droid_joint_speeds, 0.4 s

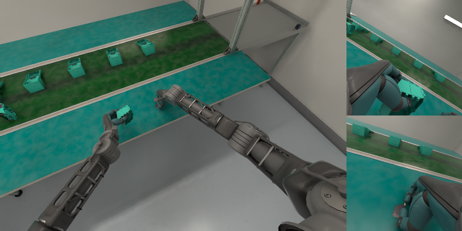R joints 34 25 -30 62 25 -48 44, 693 -291 -4, 9 27 -96, 93 -38 -2, 7, tips 18 31 106, 18 63 108, 7 44 70, -10 40 62. L joints 53 17 -81 73 -9 -31 148, 669 -88 118, 34 -82 -46, -92 -38 1, 20, tips 15 -29 124, 21 -62 125, 3 -64 125, -13 -68 121. Torso joints 346. Base. Camera 214 -41 745, 42 -31 -85, -60 -80 0

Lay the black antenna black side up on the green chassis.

[-0.01, 0.04, 0.02, 0.11, 0.00, -0.09, 0.02, 0.90, 0.000, -0.002, 0.001, 0.000, 0.006, 0.001, 0.000, 0.000, 0.008, 0.000, 0.000, 0.011, 0.00, 0.00, 0.00, 0.00, 0.00, 0.00, 0.00, 0.95, 0.000, 0.000, 0.000, 0.000, 0.000, 0.000, 0.000, 0.000, 0.000, 0.000, 0.000, 0.000, 0.000, 0.000, 0.000, 0.000]
